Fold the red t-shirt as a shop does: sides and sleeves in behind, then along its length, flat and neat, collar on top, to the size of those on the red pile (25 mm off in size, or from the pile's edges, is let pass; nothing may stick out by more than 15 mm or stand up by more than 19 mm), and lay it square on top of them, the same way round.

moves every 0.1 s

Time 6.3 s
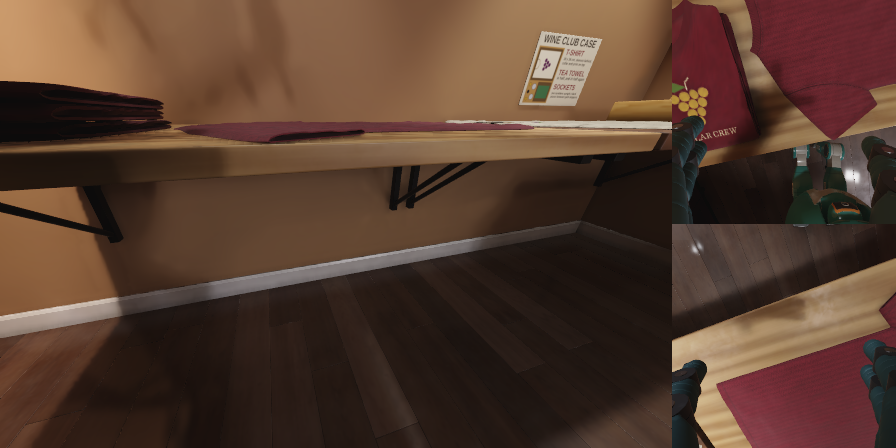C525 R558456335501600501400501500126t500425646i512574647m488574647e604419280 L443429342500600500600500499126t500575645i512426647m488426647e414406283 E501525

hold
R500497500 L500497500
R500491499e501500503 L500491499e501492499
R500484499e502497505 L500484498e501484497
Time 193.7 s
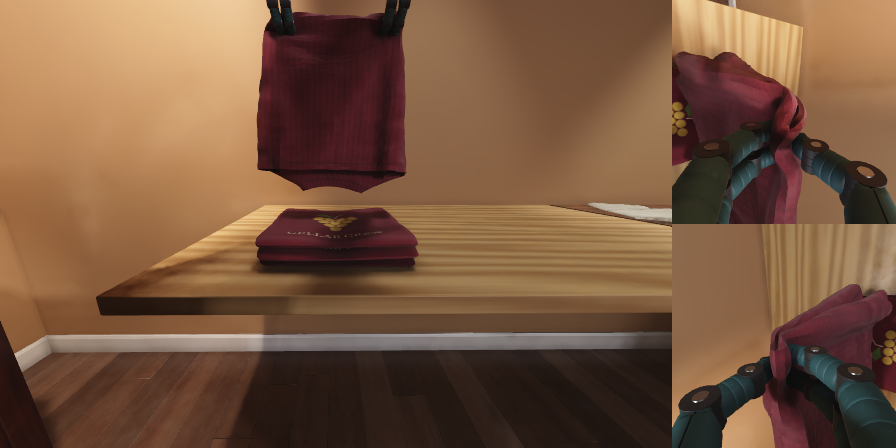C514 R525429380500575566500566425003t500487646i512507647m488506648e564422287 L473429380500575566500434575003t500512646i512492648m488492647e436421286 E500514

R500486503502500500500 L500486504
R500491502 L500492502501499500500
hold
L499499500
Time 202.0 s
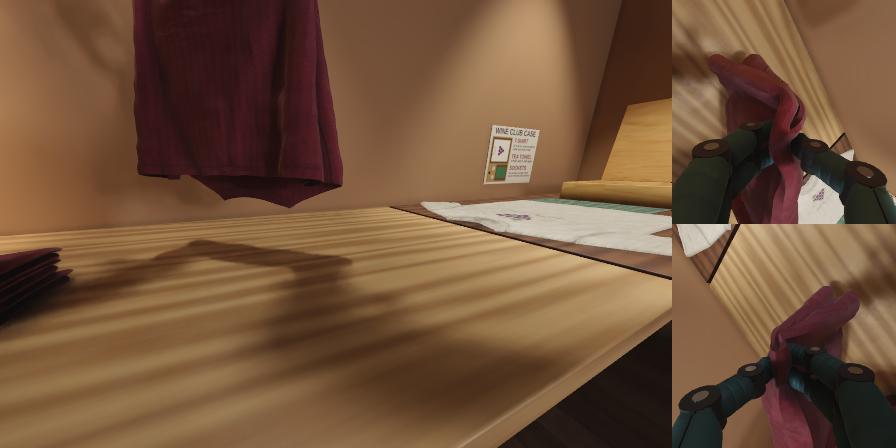C514 R482432331514588546475548416003t500487646i512507648m488507648e538413278 L432432346514588546525452584003t500511646i512492648m488491647e393424269 E500514

R472507463493510503500 L478507481493510502500
R473507463492511503500 L480507481493510503500
R474508462492511503500 L481508482493511504500
R474508462492512504500 L484509482492512504500e494501494
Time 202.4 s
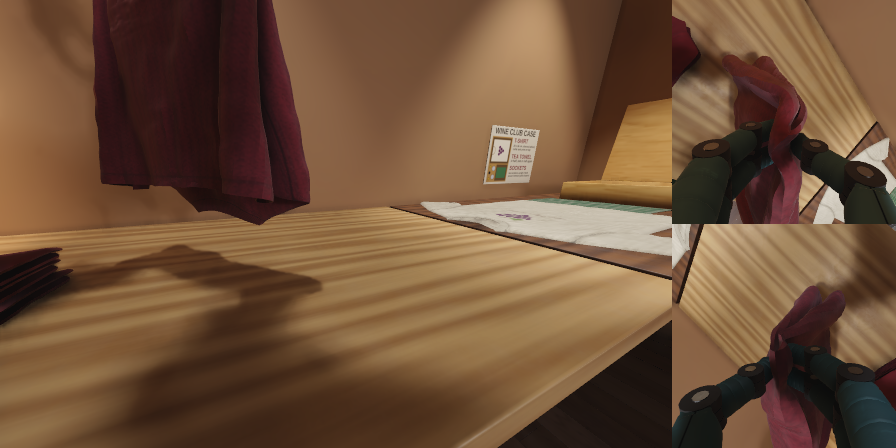C514 R470436314516593533459537416003t500487646i512507648m488507648e526413273 L423436337516593534541463583003t500511646i512491648m488492647e388427265 E500514

R476509463492513504500e479499486 L487509483491513504500e496500495
R478509463492513505500e484497486 L490509484492513505500
R479509464492513506500e488498490 L493510485492513506500
R482509468492514506500 L496509487492514506500
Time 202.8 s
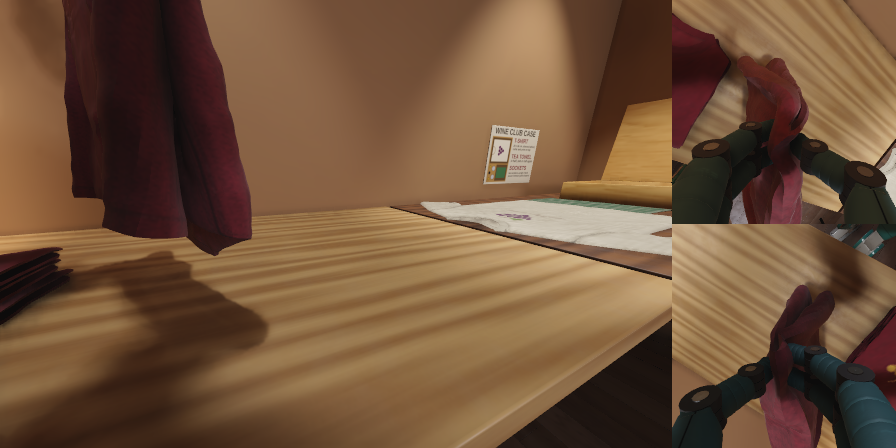C514 R461440298514597519441524423003t500487646i512507648m488507648e519413267 L419440330514597519559476577003t500511646i512491648m488491647e386427264 E500514

R483507472492514506500 L500507490492514506500
R485508475492513507500 L502508492493513507500
R486508476493513507500 L503508493494513507500e507492501
R486507477494514507500 L504508493494513507500e507488498
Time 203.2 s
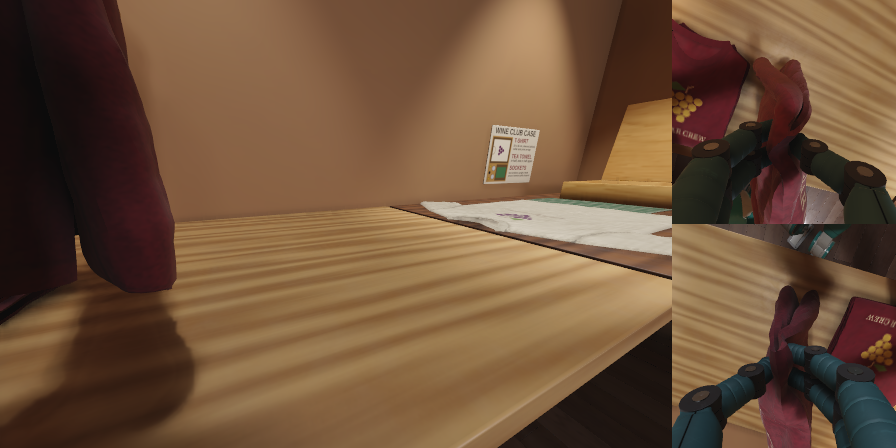C514 R454443286507600506425510435002t500487646i512507648m488507648e518414267 L420443326507600506575491565002t500511646i512491648m488491647e389426265 E500514

R486508477494514507500 L506508492494514507500e507489499
R486510478495514507500 L507510493495514507500e506492500
R487513481495514507500 L509514494495514507500e505496501
R493519486496513506500 L515519497497513505500
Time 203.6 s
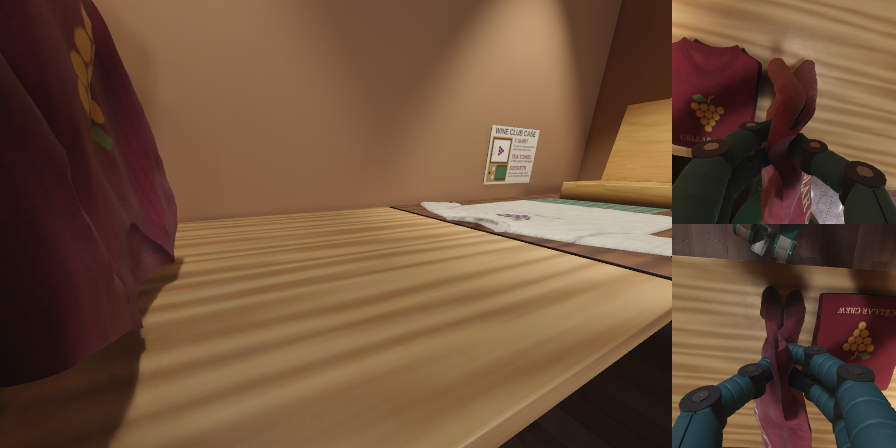C514 R448449277498600499412497452002t500487646i512507648m488507648e520414269 L423449323497600498588503548002t500511645i512491648m488491647e391423265 E500514

R502524491498512504500 L521524501498512503500
R516526501499509502500 L528527507499508501500
R527526509500505501500 L535526512500505500500
R534527514500502500500 L538526514
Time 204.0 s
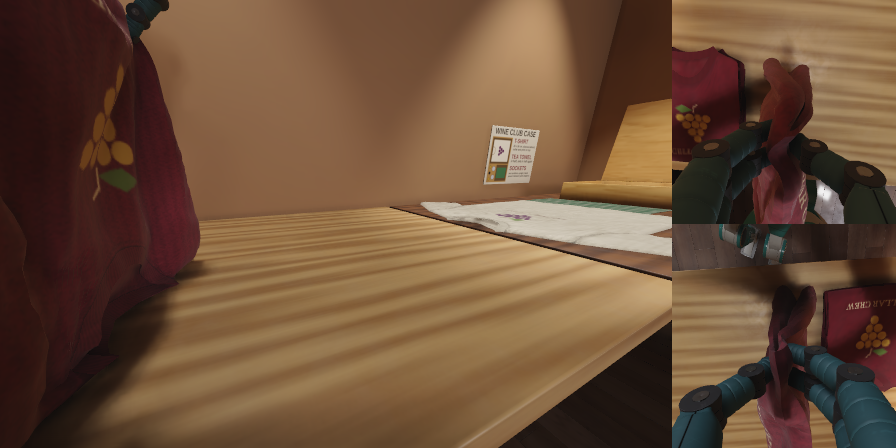C514 R456461278495600499408495462002t500487646i512507648m488507648e531415277 L436461326495600498592506538002t500511645i512491648m488492647e395425271 E500514

R536527515 L537526515e520502518
R536526515 L536527515e522502518
R534524513 L534525513
R521515508 L521515508
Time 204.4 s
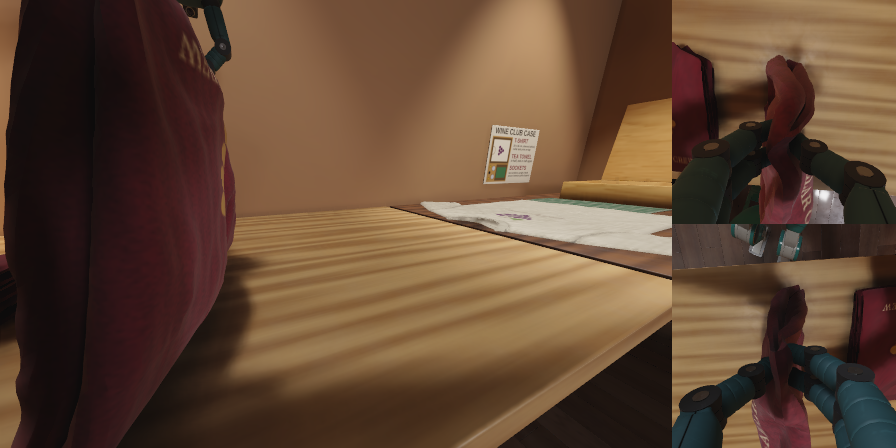C514 R471471284495600498408494462002t500487646i512507648m488507648e548419285 L451471332495600497592506538002t500511645i512491648m488492647e404426279 E500514

R507505503 L507504503
hold
hold
hold
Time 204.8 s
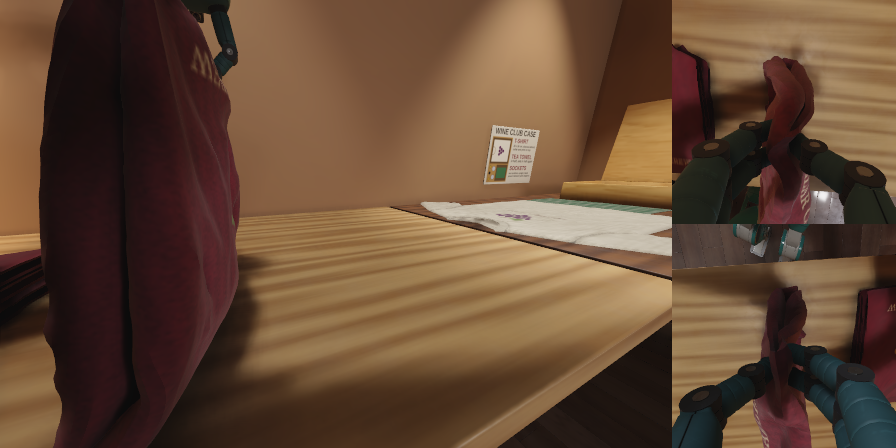C514 R472472284495600498408495462002t500487646i512507648m488507648e550420286 L452472333495600498592505538002t500511645i512491648m488492647e405426280 E500514

hold
hold
hold
hold
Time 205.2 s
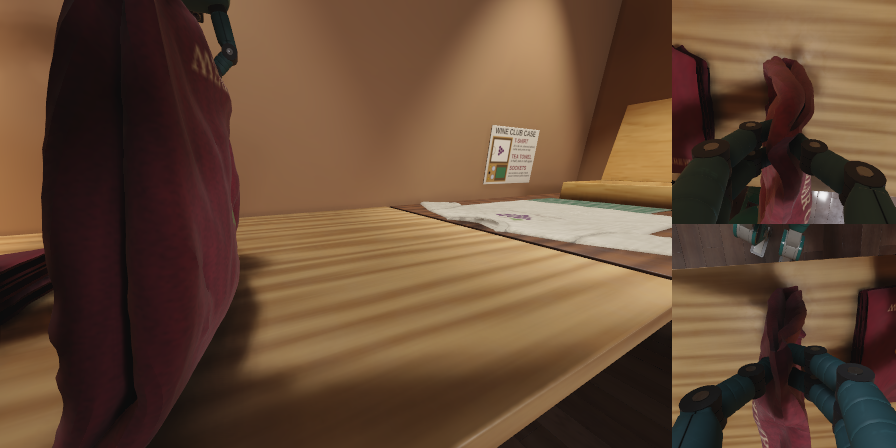C514 R472472284495600498408495462002t500487646i512507648m488507648e549420286 L452472333495600498592505538002t500511645i512491648m488492647e405426280 E500514

hold
hold
hold
hold
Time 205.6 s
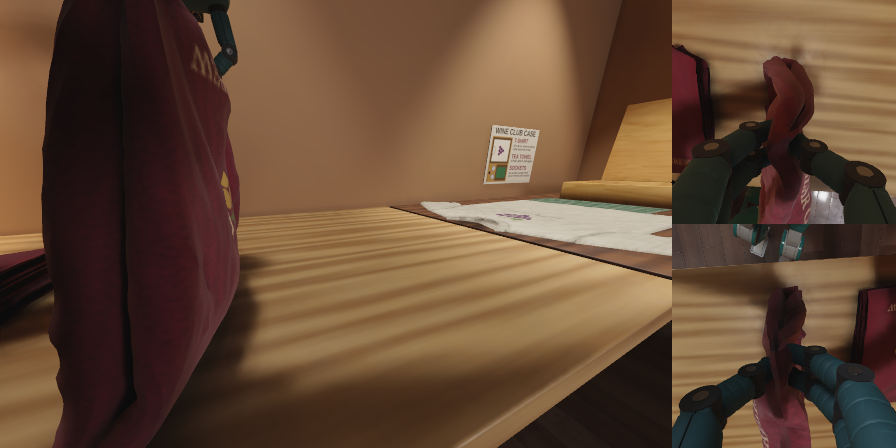C514 R472472284495600498408495462002t500487646i512507648m488507648e549420286 L452472333495600498592505538002t500511645i512491648m488492647e405426280 E500514

hold
hold
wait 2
R515512506 L515512506
R530525512 L529525512
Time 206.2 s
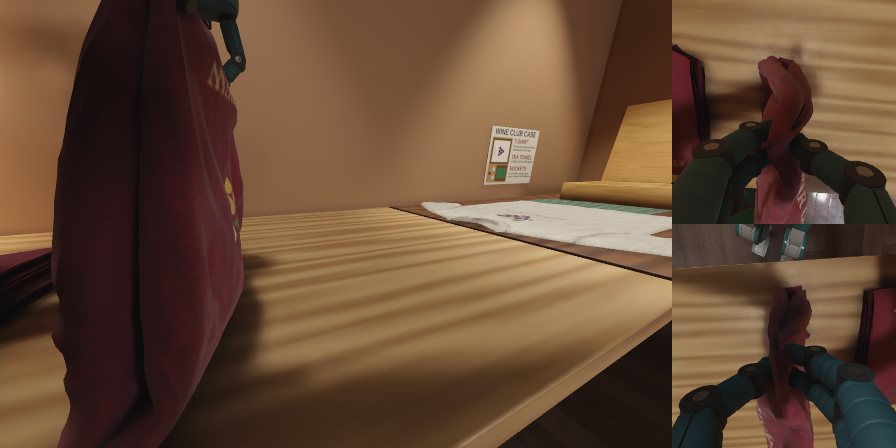C514 R476475286495600498408495462002t500487646i512507648m488507648e552420287 L456475334495600498592505538002t500511645i512491648m488492647e407427282 E500514

R536531515 L536532515
R535531515 L535531514
R533532513 L533532512500500500500
R532532512 L532532512
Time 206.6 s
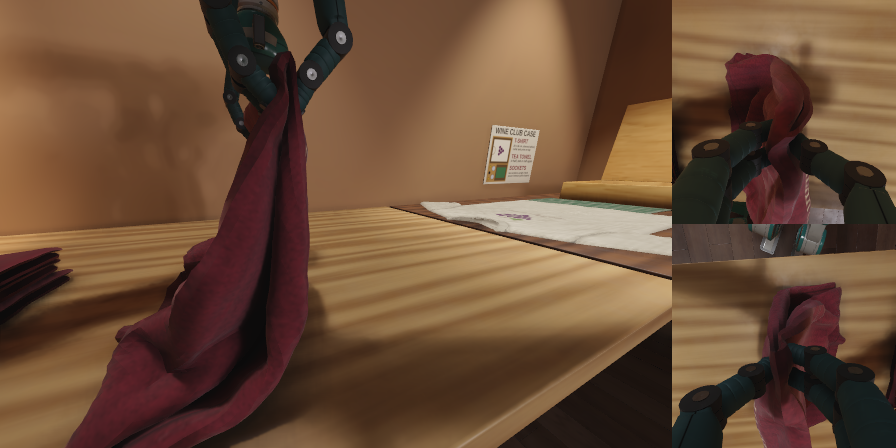C514 R491489292495600498408494462002t500487646i512507648m488507648e567428291 L470489340495600497592506538002t500511645i512491648m488492647e418433290 E500514

R532532513 L532533513
R532533513499501501500 L532533513500500501500
R531534513 L531533512e534516512
R531534513500500501500 L531534512
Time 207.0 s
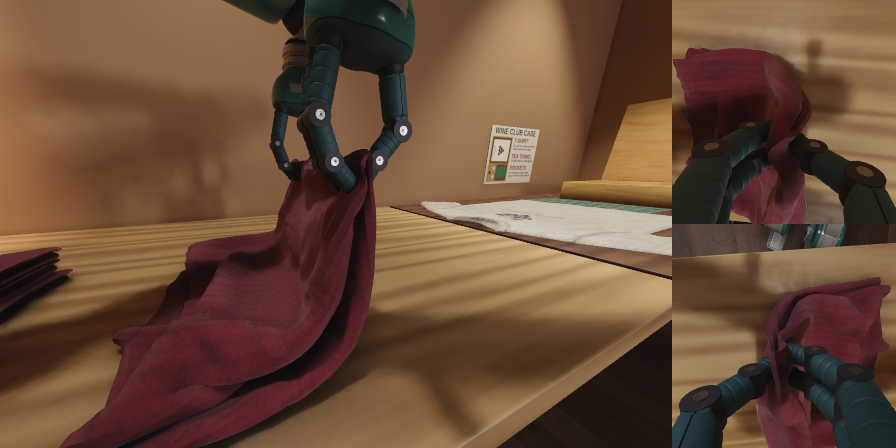C514 R504504298493600497408493462002t500487646i512507648m488507648e581436292 L484503346493600497592507538002t500511645i512491648m488492647e432440296 E500514

R531534512 L531534512500500500500
R531534512 L531534512500500501500
R531534513500500501500 L530535512500500501500
R530534512499500501500e526517493 L529535512500500501500
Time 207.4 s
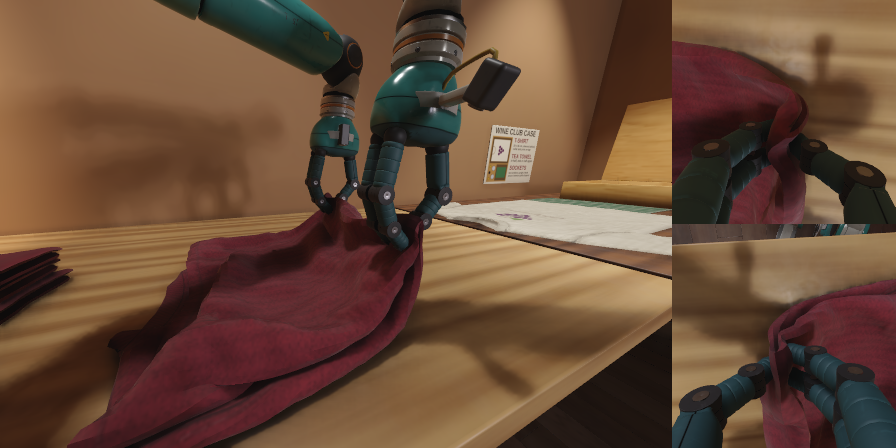C514 R518519303492600497408491462002t500487646i512507648m488507648e593445290 L497518352492600496592509538002t500510645i512491648m488492647e449451300 E500514

R528532511e522514493 L527532511500500501500
R524528510500500501500 L524529509500500501500
R518521507 L517522507
R512515504 L512515506
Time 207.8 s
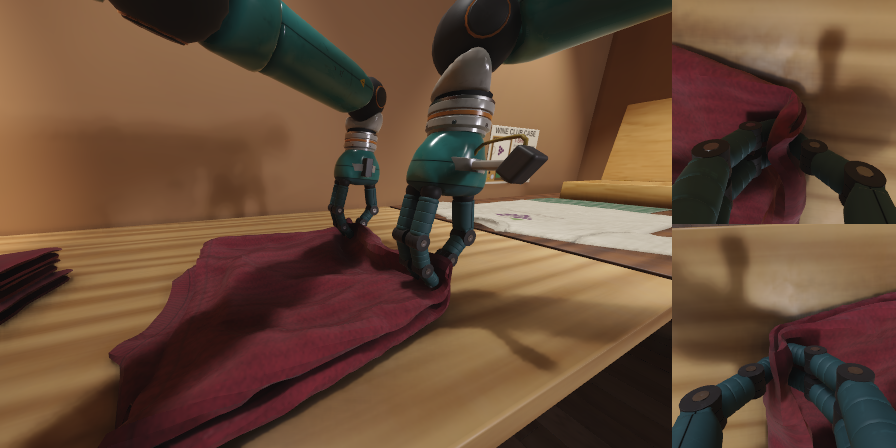C514 R527530307491599496408490462002t500487646i512507648m488507648e601451288 L507530355491599496592510538002t500510645i512491648m488492647e468465297 E500514

R509511504 L508510504500500500500e543525482
R505507503 L505507500e533520484
L502503499e513508493
R500501499
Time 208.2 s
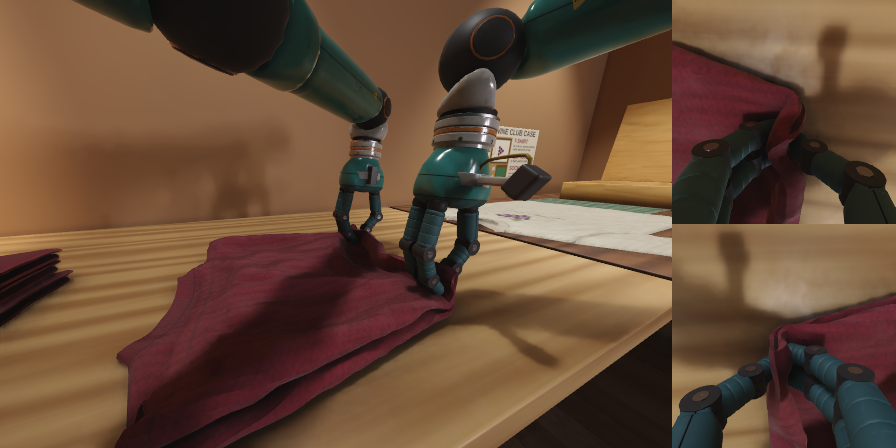C514 R529532308491599496408490462002t500487646i512507648m488507648e602453287 L509532356491599496592510538002t500510645i512491648m488492647e480472292 E500514

hold
hold
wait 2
R500499501t500529484i500477487m500477487 Lt500473484i500525487m500523488
Rt500519490i500487492m500487492 L500499500t500483490i500515491m500513492e496498503
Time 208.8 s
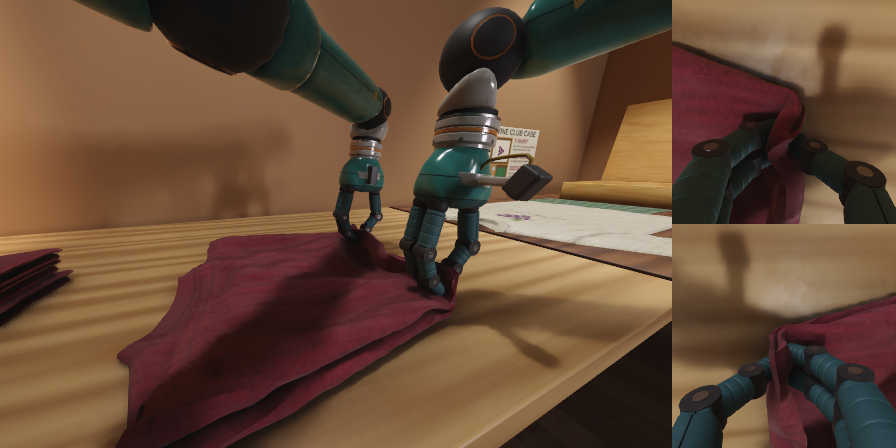C514 R529532308491599496408490462002t500487646i512507647m488507648e602453287 L509532356491599496592510538002t500510645i512491648m488492647e480472292 E500514

R500498500t500500497i500506497m500506497 L500498500t500502498i500496497m500495498e494498504
R500498500t500485500i500519499m500519499 L500498501t500517500i500483498m500482499e495497503
R500496500t500482501i500521500m500521500 L500497501t500520501i500481499m500480500e489494505
R500494500500500499500t500481501i500519501m500520501 L499492501501500499500t500519501i500482500m500483500e481488510
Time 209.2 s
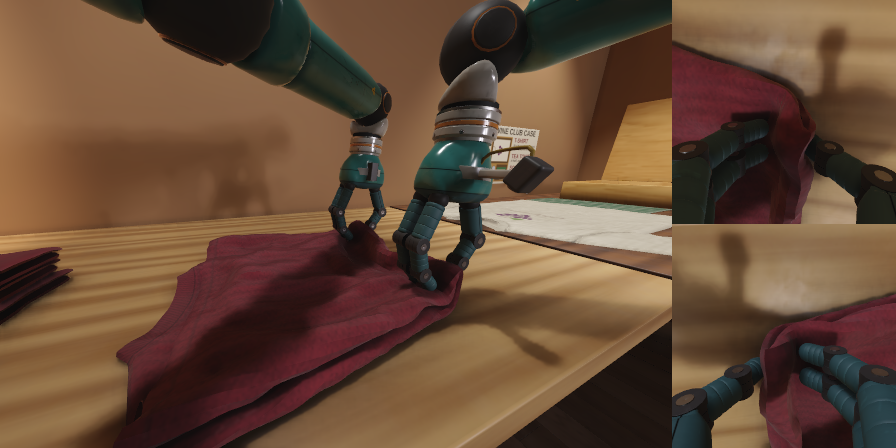C514 R529530308491600496408490462032t500475646i512524646m488524647e603452287 L508531356491599496592510538032t500525645i512476646m488476646e477470294 E500514

R499489500501500498500t500492500i500508500m500509500 L499486500501500497500t500508500i500492500m500492500
R498484500501500497500t500499500i500502500m500502500 L499476500502500496500t500502500i500498500m500498500
R498479499501500497500t500502500i500499500 L497469498502500495500t500499500
R496474500502500496500m500498500 L493463496502500494500
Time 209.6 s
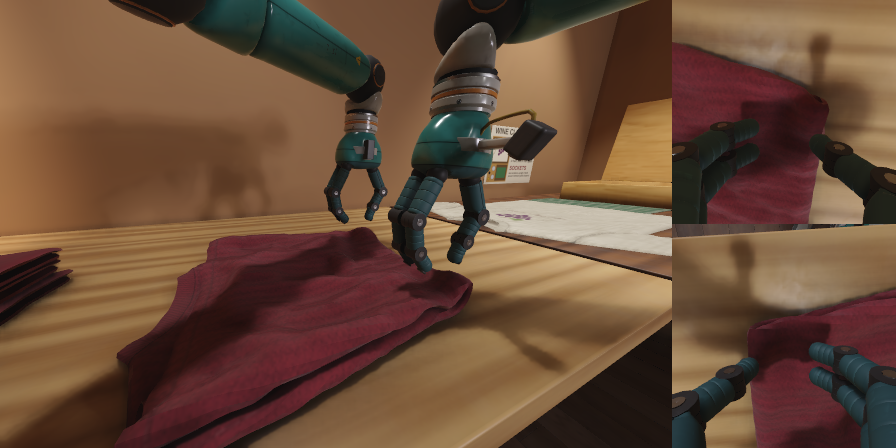C514 R528523308495600498408495462041t500470646i512529646m488529647e601449287 L508520356497600499592503538041t500530645i512472646m488472646e464461298 E500514

R492474500502500496500 L481464491t500499500
R486477500501500496500 L470470485500500498500
R480483500 L462477482
R475489499 L458483481
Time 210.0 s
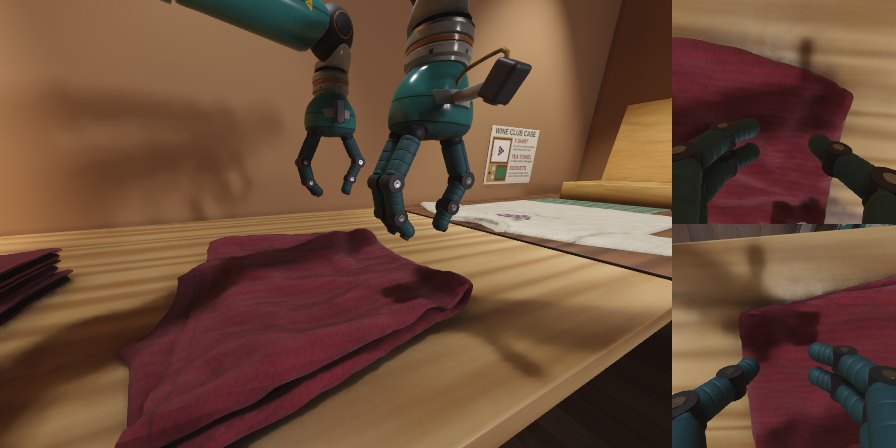C514 R522514308500600500408500462040t500471646i512528646m488528647e595444289 L494508349500600500592500539040t500529645i512472646m488472646e442449299 E500514

R472493499e474493510 L457487480500501500500
R470494499 L456489479
R470496499 L455491479e452488485
R470498499 L456493479e456490483
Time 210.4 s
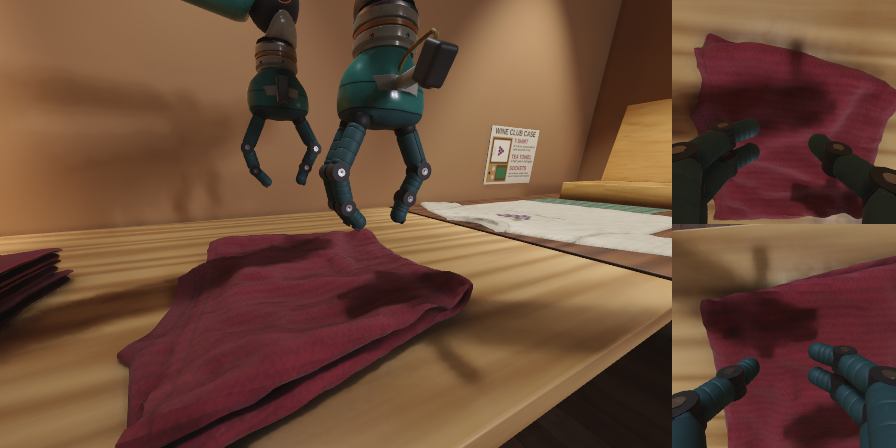C514 R509512307500600499408500462040t500471646i512528646m488528647e583441293 L475503340500600501592500538040t500529645i512472646m488472646e419443294 E500514

R470499500 L457491479e456491479
R470499500 L457490478
R470501499 L456492476
R470502500 L457492476
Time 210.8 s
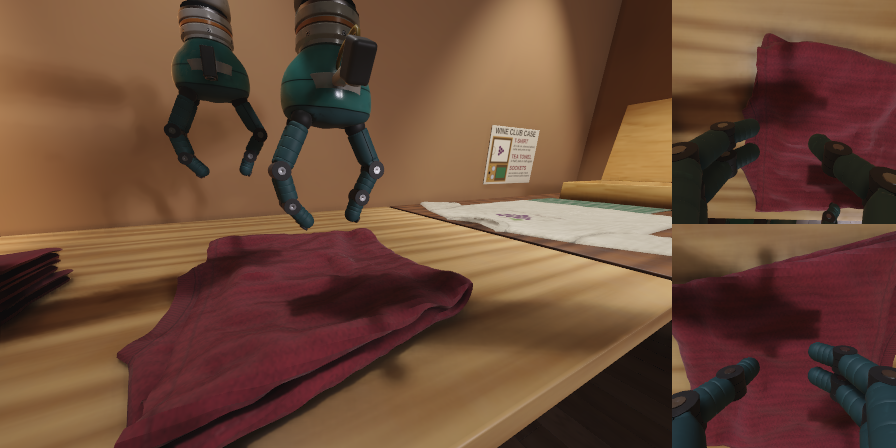C514 R495512307500600500408500462040t500471646i512528646m488528647e571442296 L456499329500600500593499538040t500529645i512472646m488472646e400440284 E500514

R470503501 L457492476
R471504501 L458493475
R471506501 L458493474
R470507501 L458493474e470499464
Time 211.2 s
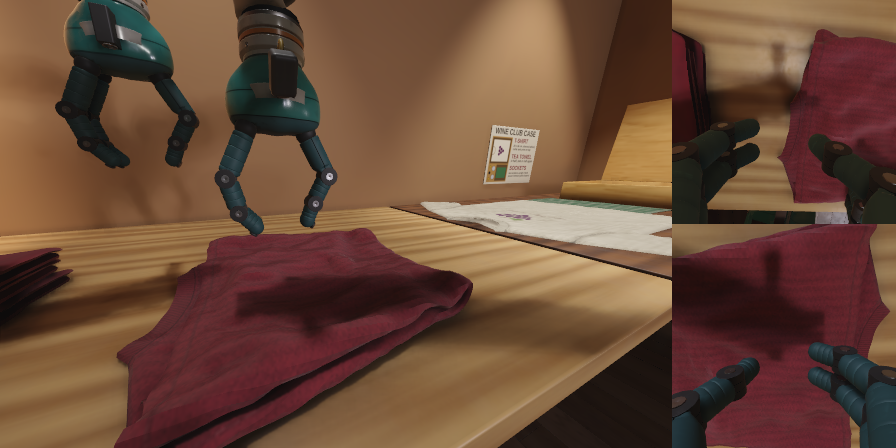C514 R482514307500600499408500462040t500471646i512528646m488528647e558444298 L437496318501600500593499538040t500529645i512472646m488472646e384440270 E500514

R470508501 L458494474e472499461
R471509501 L459495473500500501500
R473510501 L463497474
R476509502 L467497477
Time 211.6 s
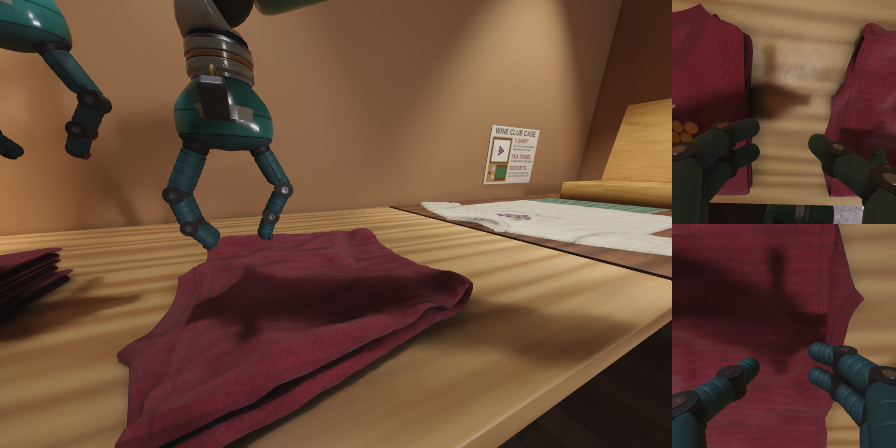C514 R470518307500600499408500462040t500471646i512528646m488528647e545447298 L420494306500600501593500538040t500529645i512472646m488472646e372441253 E500514

R481508502 L472498481
R485507501 L479499486
R492504501 L489500492
hold
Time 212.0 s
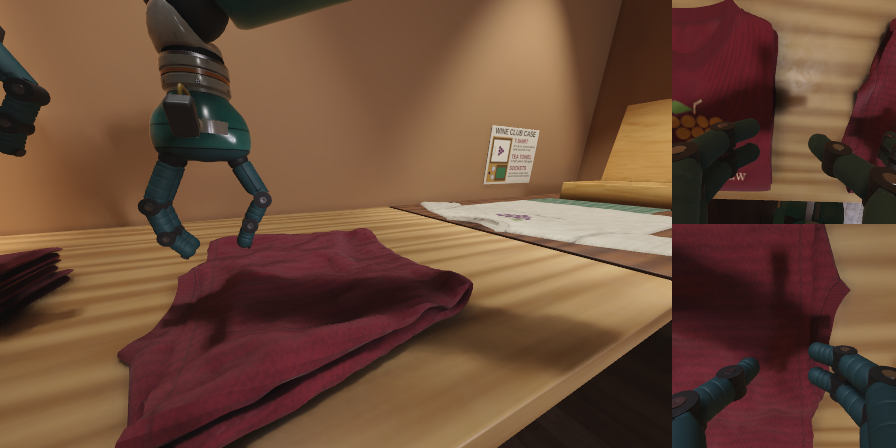C514 R465520308500600500408500462040t500471646i512528646m488528647e538450297 L413494301500600500593500538040t500529645i512472646m488472646e368443243 E500514

hold
R500500500 L500500501
R500501500
R500506500
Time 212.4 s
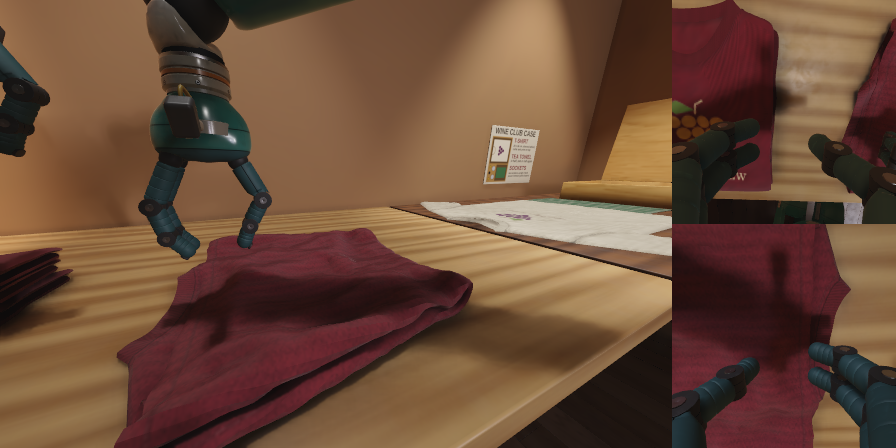C514 R465521308500600500408500462040t500471646i512528646m488528647e538450297 L413494301500600500593500538040t500529645i512472646m488472646e368443243 E500514

R500512501
R500517501
R500521502
R501522502
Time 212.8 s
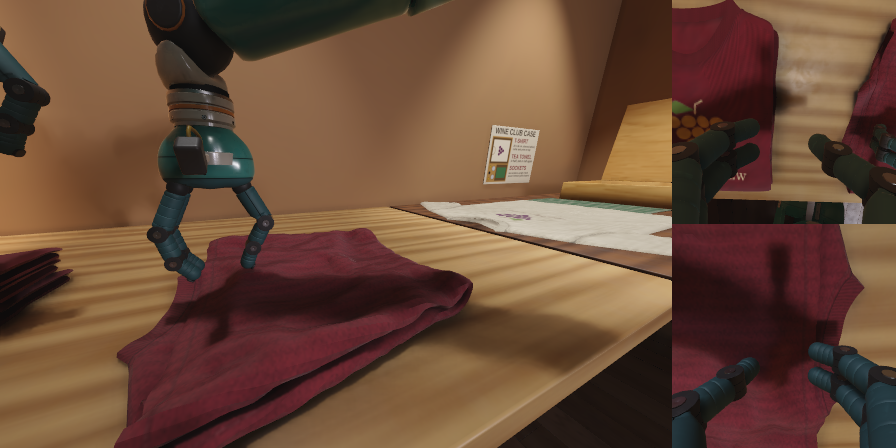C514 R465529309500600500408500462040t500471646i512528646m488528647e538454298 L413494301500600500593500538040t500529645i512472646m488472646e368443243 E500514

R501522502
R500519501
R500514501
R501508500
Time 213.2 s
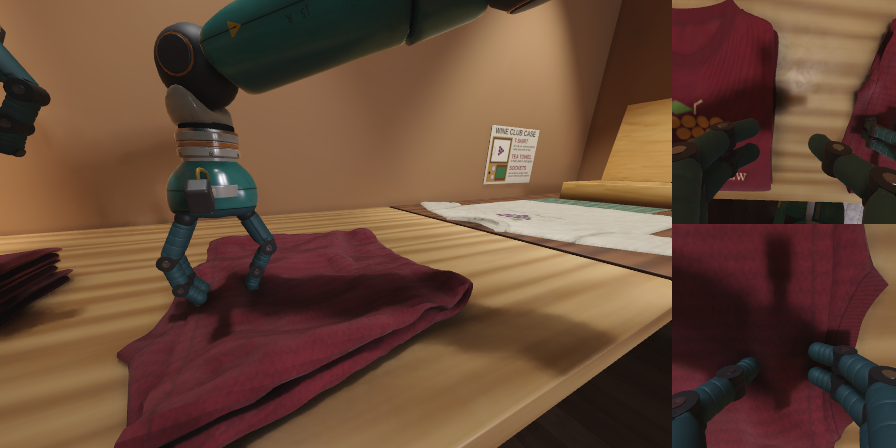C514 R465536309500600500408500462040t500471646i512528646m488528647e537458298 L413494301500600500593500538040t500529645i512472646m488472646e368443243 E500514

hold
R500500500
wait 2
R499501500t500505500i500495500m500495500
R498501499
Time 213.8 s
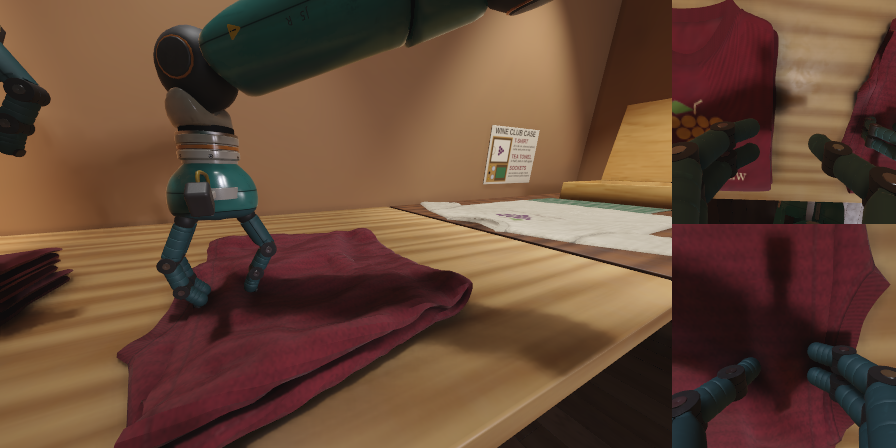C514 R465536309500600500408500462037t500473646i512526647m488526647e537459298 L413494301500600500593500538040t500529645i512472646m488472646e368443243 E500514

R497500499t500505500i500495500m500495500
R497500499t500505500i500495500m500495500
R497500499t500505500i500495500m500495500
R497501499t500505500i500495500m500495500
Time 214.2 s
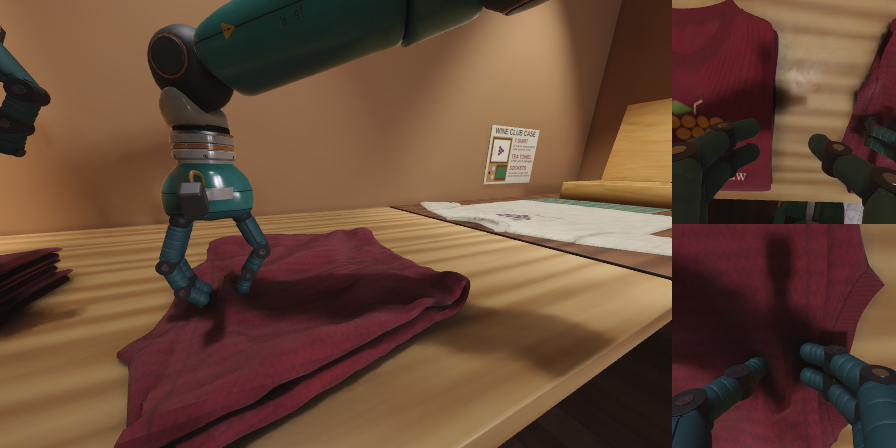C514 R464536309500600500408500462026t500478646i512521647m488520647e536459298 L413494301500600500593500538040t500529645i512472646m488472646e368443243 E500514

R497500499t500505500i500495500m500495500
R498500499t500505500i500495500m500495500
R497500499t500506500i500495500m500495500
R497501499t500506500i500495500m500495500
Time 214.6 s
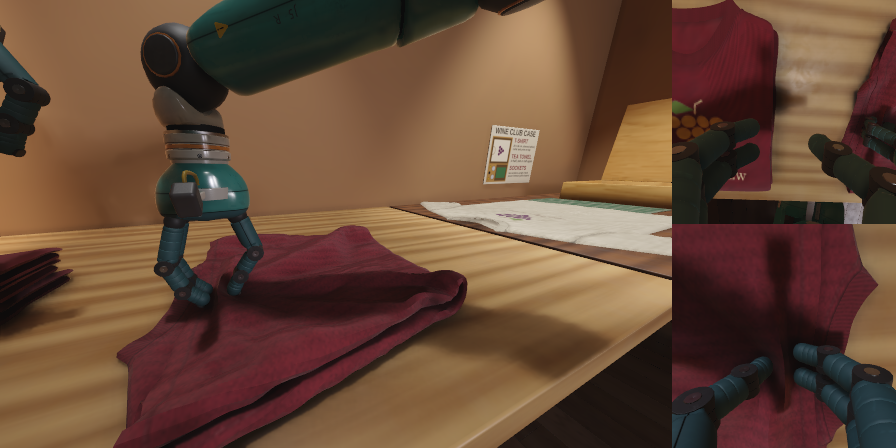C514 R462536308500600500408500462015t500483646i512515647m488515647e535459298 L413494301500600500593500538040t500529645i512472646m488472646e368443243 E500514

R497500499t500506500i500495500m500495500
R498500499t500506500i500495500m500495500
R497500499t500506500i500495500m500494500
R497501499t500506499i500495500m500494500
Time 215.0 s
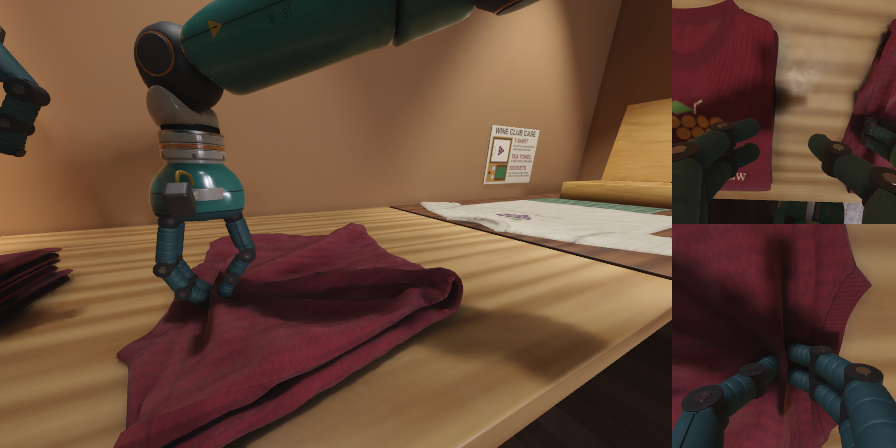C514 R461536308500600500408500462004t500489646i512510647m488509647e534459298 L413494301500600500593500538040t500529645i512472646m488472646e368443243 E500514

R497500499t500507499i500495500m500494500
R498500499t500507499i500495500m500494499
Rt500502499i500494500m500493499
Ri500493500m500492499
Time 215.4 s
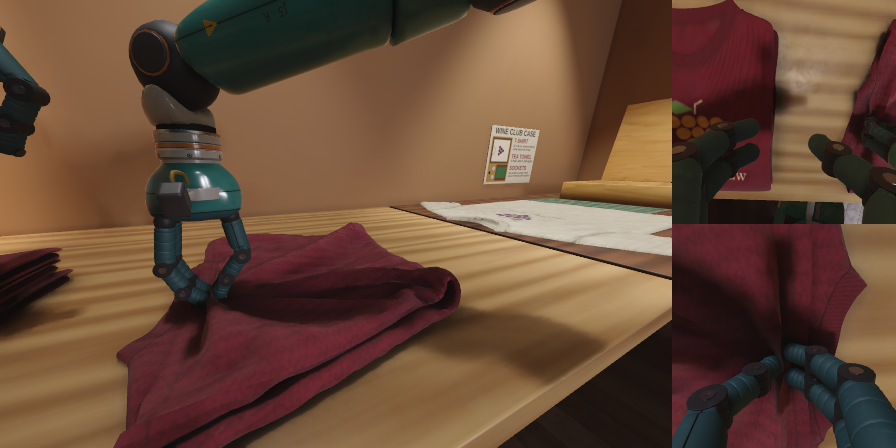C514 R461536308500600500408500462001t500489647i512507648m488506648e533459297 L413494301500600500593500538040t500529645i512472646m488472646e368443243 E500514

Rt500504498i500495499m500495499
Rt500516493i500491495m500491495
R500501500t500526487i500484490m500484490
Rt500533481i500478487m500478487
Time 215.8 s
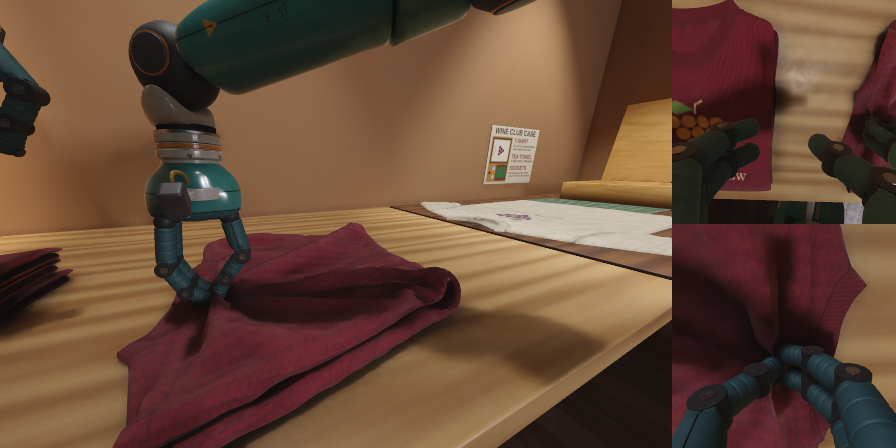C514 R461536307500600500408500462000t500492646i512505647m488504647e533459297 L413494301500600500593500538040t500529645i512472646m488472646e368443243 E500514

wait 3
R499501499
hold
hold
R500500500
hold
hold
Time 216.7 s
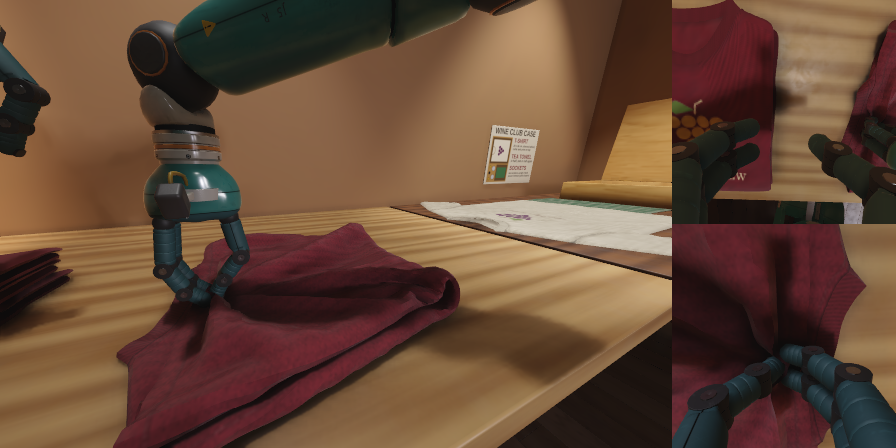C514 R460536307500600500408500462000t500492646i512505647m488504647e533459297 L413494301500600500593500538040t500529645i512472646m488472646e368443243 E500514

R501495501
R502489501
R503485501
R503484501
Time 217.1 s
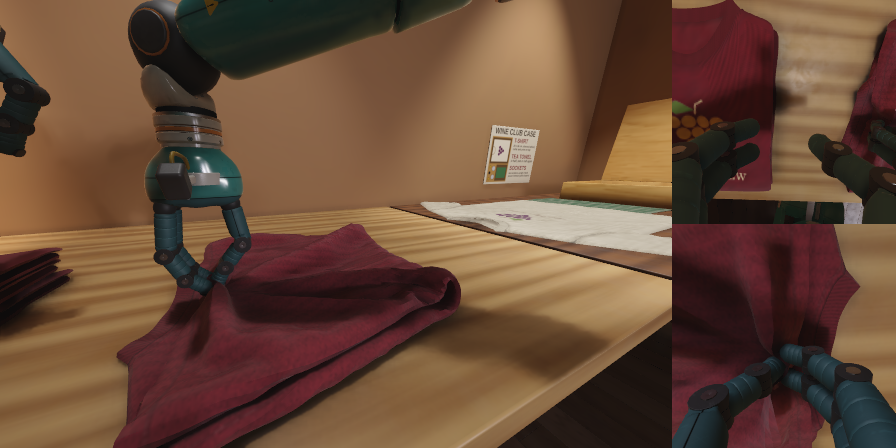C514 R461531308500600500408500462000t500492646i512505647m488504647e534457297 L413494301500600500593500538040t500529645i512472646m488472646e368443243 E500514

R502484502
R502485501
R502490500
hold
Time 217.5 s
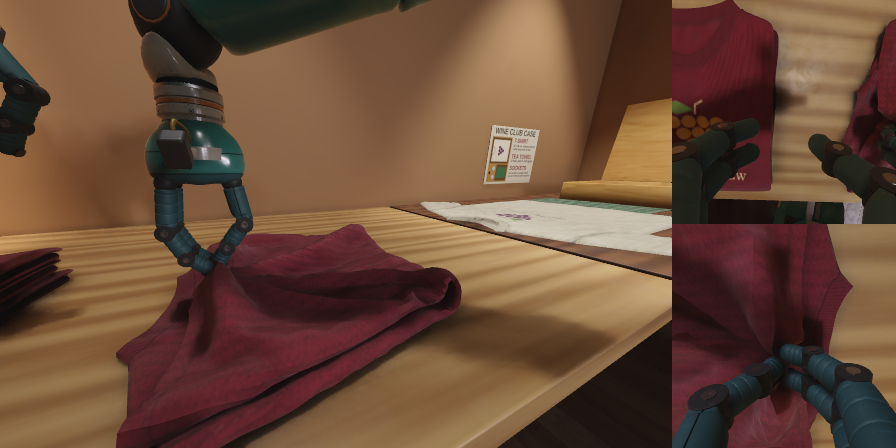C514 R462526308500600500408500462000t500492646i512505647m488504647e535454297 L413494301500600500593500538040t500529645i512472646m488472646e368443243 E500514

hold
hold
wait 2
R503493502 L504500499t500498500i500502500m500502500
R507485503 L507501498
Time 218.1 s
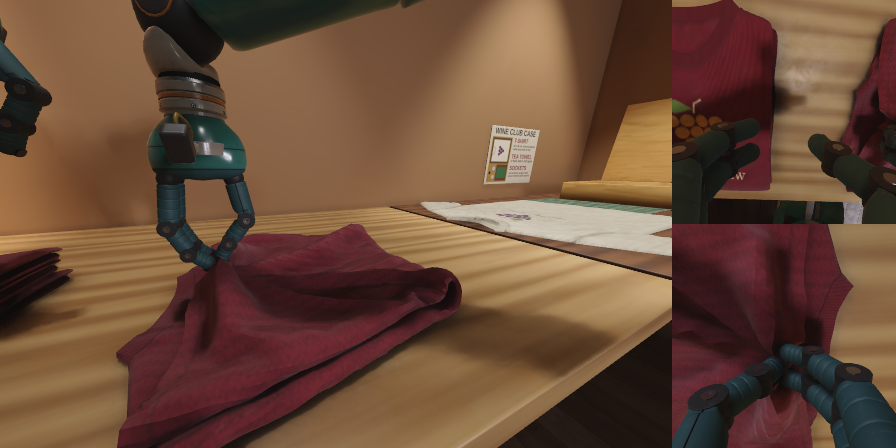C514 R463524309500600500408500462000t500492646i512505647m488504647e536453297 L414494301500600500593500538039t500528645i512473646m488473646e368443243 E500514

R511478505 L510503498t500490497i500508498m500508498
R514474505 L512504498t500498500i500501500m500502500
R518471507 L515505499t500490498i500507499m500508499
R520469508 L516507501t500503501i500498501m500498501
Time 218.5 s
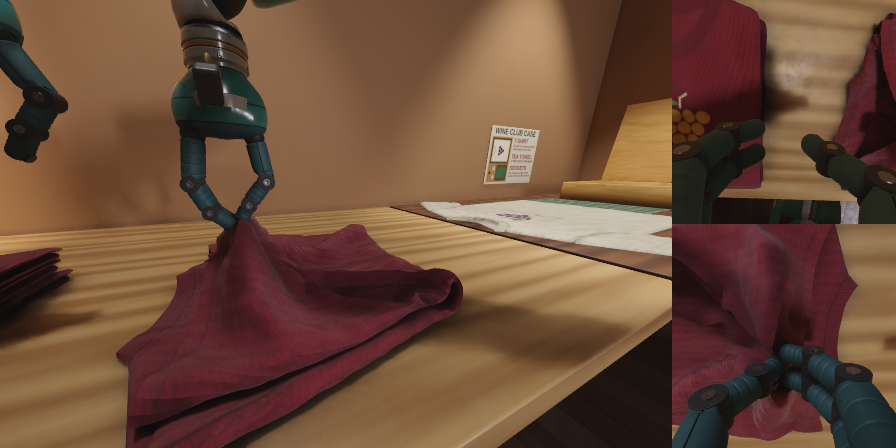C514 R470512311500600500408500462000t500492646i512505647m488504647e542447297 L420496300500600500593500538027t500521644i512477646m488478646e369443246 E500514

R522469509 L517508502t500496500i500504500m500503500
R524471510 L517508501t500505502i500498501m500497501
R526473510 L517508501
R527474511e523485496 L517509501t500504501
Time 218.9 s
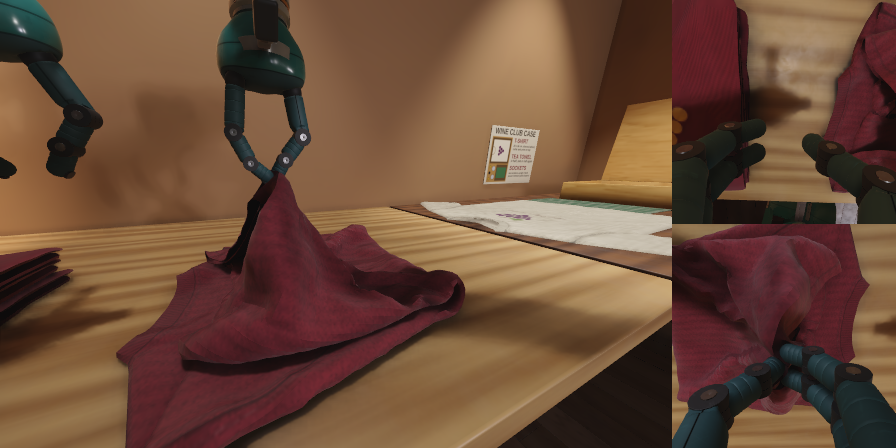C514 R481500316500600500408500462000t500492646i512505647m488504647e552440297 L427500301500600500593500538031t500525646i512477646m488477646e371442251 E500514

R528476512 L516509502
R529477512 L515509502i500499500e506497511
R530478512 L515509501e507496511
R531479512 L515508501
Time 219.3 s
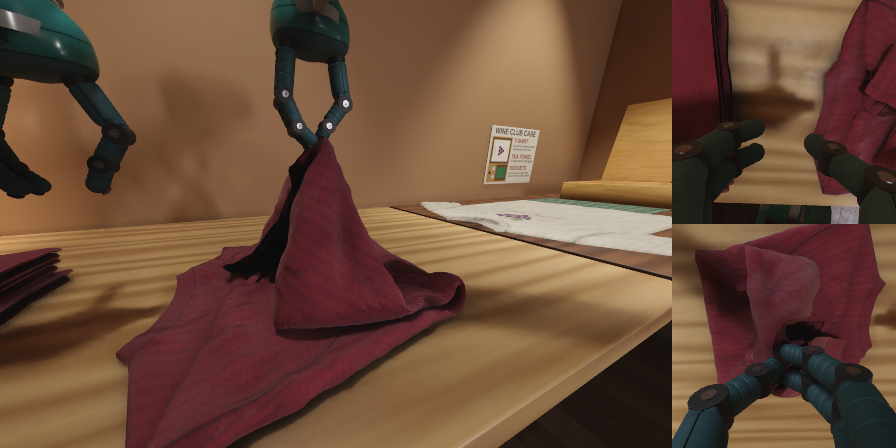C514 R494490321500600500408500462000t500492646i512505647m488504647e563435295 L434504302500600500593500538033t500526646i512476646m488476647e374441257 E500514

R532481512 L514509501
R532483513 L514510502
R533486514 L514510502
R534489514 L515510502
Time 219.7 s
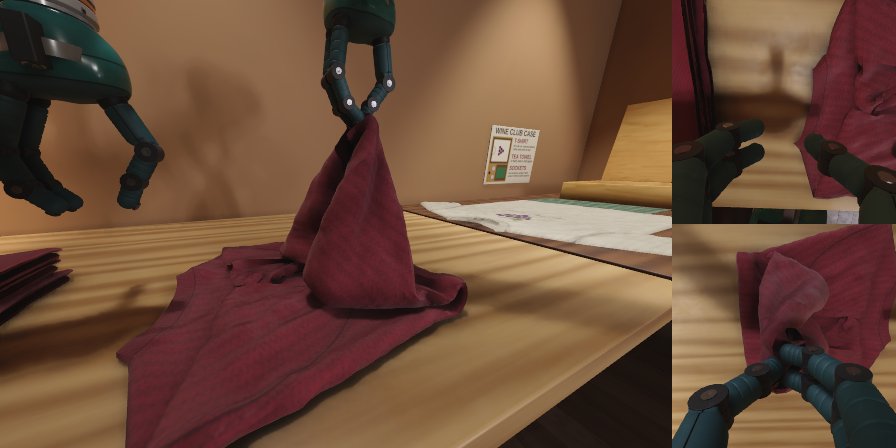C514 R508483327500600500408500462000t500492646i512505647m488504647e573433293 L440508303500600500593500538033t500526646i512476646m488476647e377442262 E500514

R536494514500500499500 L515511502
R536498514501500498500 L514512502
R536501514501500497500 L514512502
R536502514501500497500 L514512502
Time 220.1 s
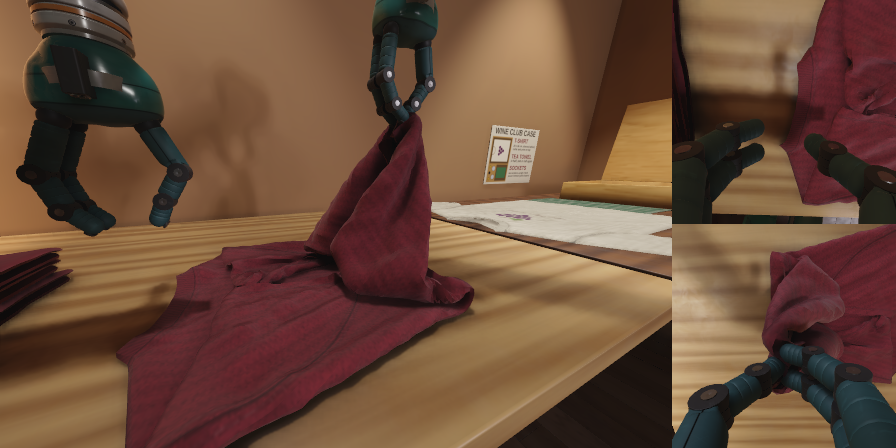C514 R524482333502600501408503462000t500492646i512505647m488504647e582434291 L446513304499600500593501538033t500526646i512476646m488476647e381443268 E500514

R536504515501500497500 L514512503
R535506514501500497500 L514512503
R532507513501500497500 L512511502
R528507512501500497500 L510510501500500499500
